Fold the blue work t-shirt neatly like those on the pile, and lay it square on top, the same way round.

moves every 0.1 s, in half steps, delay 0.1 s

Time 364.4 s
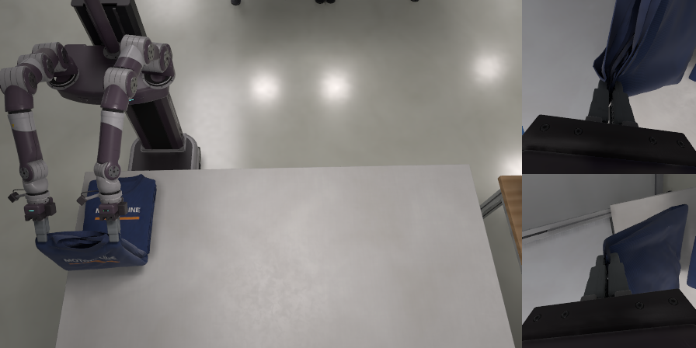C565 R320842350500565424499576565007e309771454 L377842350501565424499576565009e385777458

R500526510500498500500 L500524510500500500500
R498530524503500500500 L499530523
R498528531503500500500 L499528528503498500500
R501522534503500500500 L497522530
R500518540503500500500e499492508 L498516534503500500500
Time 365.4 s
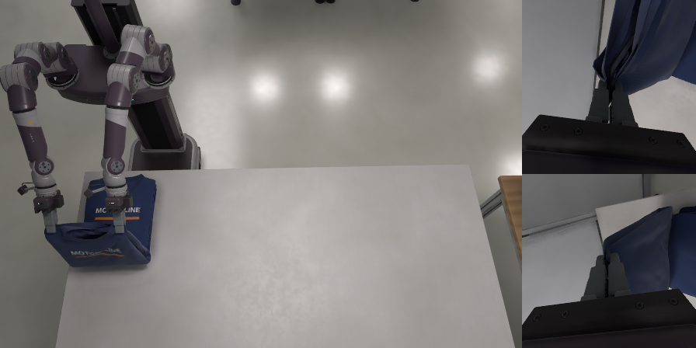C565 R320852363501567426499574567007e309769458 L376852364501567426500574567009e385780466

R497516540503500500500 L500514537503498500500
R497518537503500500500 L499516536
R497520537503500500500 L499520536503500500500
R497520537503500500500 L499520536
R499522536503500500500e501500504 L499522536
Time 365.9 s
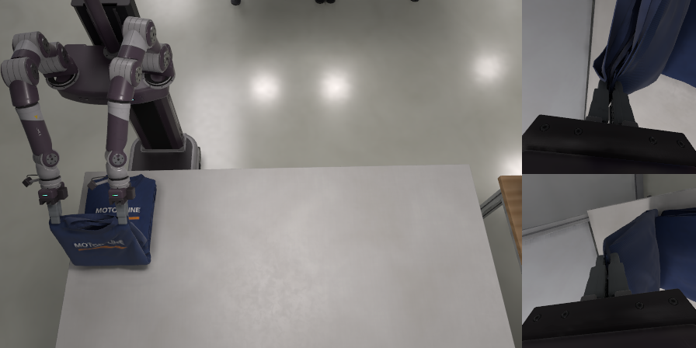C565 R319857372501569427499573569007e309769462 L376857373501569427499573569009e385781473

R498522534 L498522534
R498524534503500500500 L499522533503500500500
R498524534 L499524533
R498524534503500500500 L499524533
R499524533 L499524533502498499500
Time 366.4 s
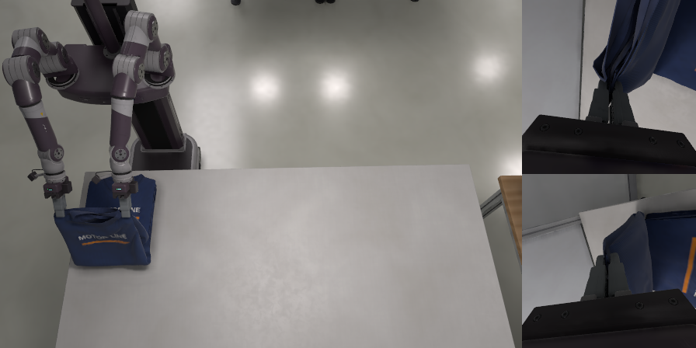C565 R319865381501570429499571570007e309770465 L376864382500570428499572570009e386786481

R499522533 L499524533503498500500
R498524531503500500500 L500524530
R498524531 L500524530503500500500
R498526531503500500500 L498524531
R498524531 L497524530
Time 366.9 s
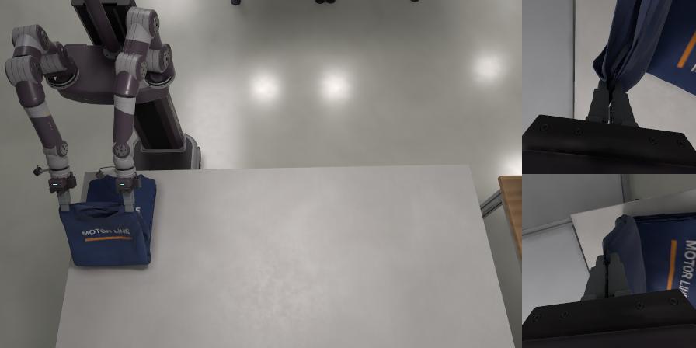C565 R319871388501571430499570571007e310772466 L376871389501571430499570571009e386788485

R498524531503500500500 L497526530501500502500
R498526531 L500526530503500500500
R499526528 L500526530
R500526530503500500500 L499526528
R500526530 L499526528503500500500
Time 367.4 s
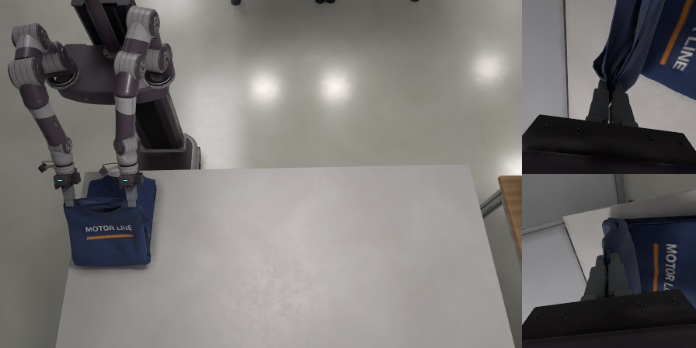C565 R319878396501572431499569572007e311775467 L375878397501572431499569572009e386788485

R499526528 L499526528
R499528528503500500500 L499528528
R499528528 L499528528503498500500
R499528528 L500528527
R499526528502500499500 L500528527504500502500
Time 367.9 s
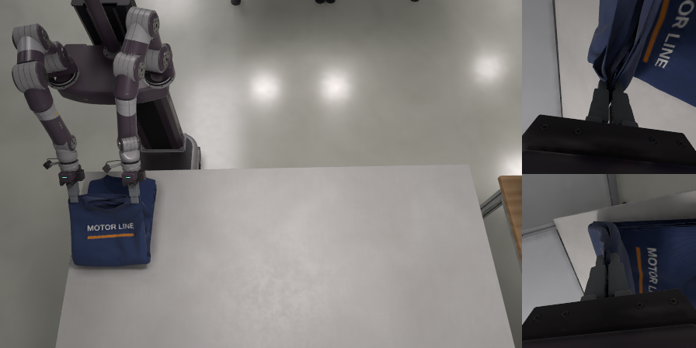C565 R318886403500574432499568574007e312779466 L375886403501574432499568574009e385789485

R499528528 L500528527
R500528527503500500500 L500528527
R500530527 L500528527e495508486
R499528526503500500500 L499530528503500500500e493508483
R497530527 L497530527e493510483
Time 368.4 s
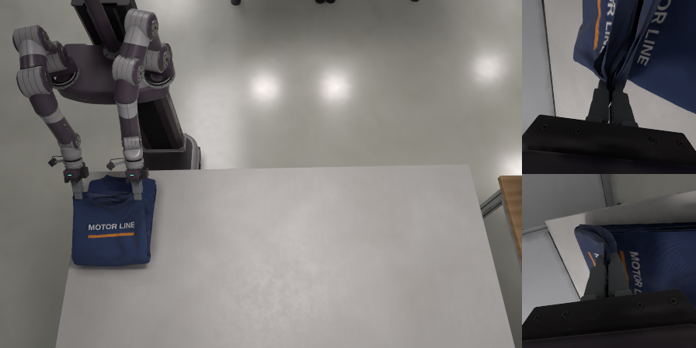C565 R318895410500575434499566575007e313785465 L375895411501575434499566575009e383791482

R499528526 L498530524503500500500e493512483
R499528526503498500500 L499530526e493514483
R499530526 L499528526e491514482
R498530524 L499530526503500500500e491516482
R499526523e502524506 L500526520e491512482
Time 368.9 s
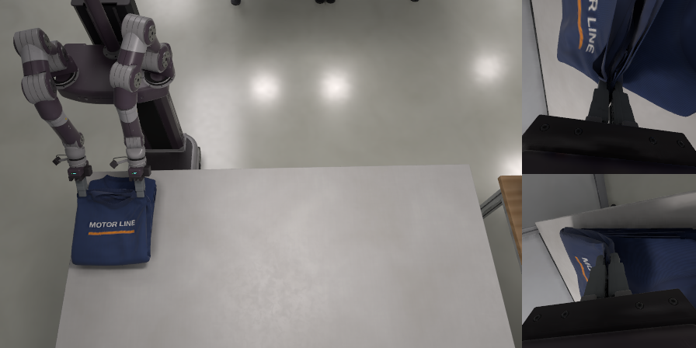C565 R318903416501576435499565576007e314791463 L375903417501576435499565576009e381794477

R500518517502500499500e500518507 L500520517e493510483
R499510513e500510503 L499512513
R499506508e502506499 L499506508
R499504506501500502500e502504499
Re500502500
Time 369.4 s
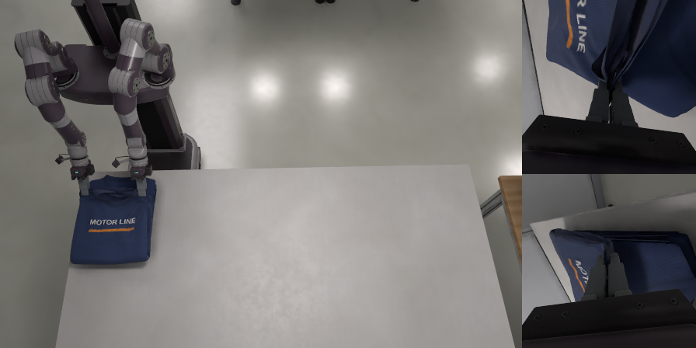C565 R318907418501576435499565576008e314794464 L375906419501576435499565576009e380796475

R500498503
hold
hold
L501500504e497498490
R499500506 L499502506e494498489
R499502508e497504510 L499502508e494500489
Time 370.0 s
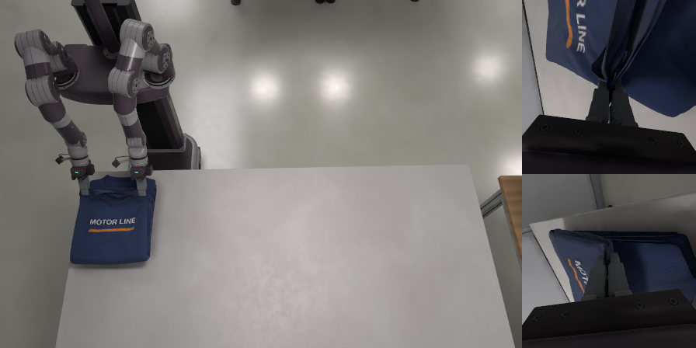C565 R318907419501577436499564577008e315794464 L375907419501576436499564576009e379796474

R499504513e498506514 L499504513e495502494
R499502516e498506511 L499504516e494504495
R499504518499500498500e499508508 L499506518500498500500
R499506518e499510513 L500508520e494504499
R497508520498500501500 L500508520e493508498
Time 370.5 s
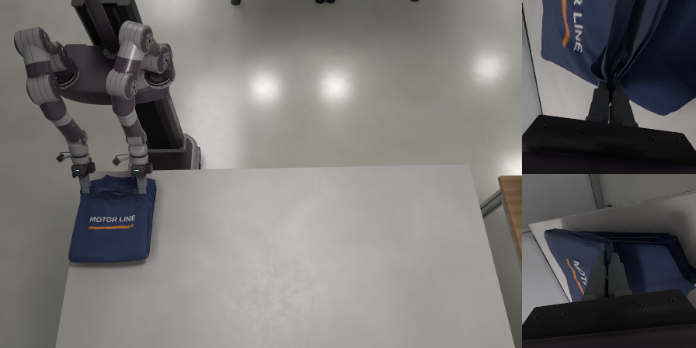C565 R317908422501576435499565576008e314796467 L375909423501576435499565576009e378797473

R499506518 L497506520498500501500e492508493
R498508521 L498508521
R500506520499498498500 L500508520
R500506520 L500508520500498500500
R498506521e501510514 L498506521e493504500
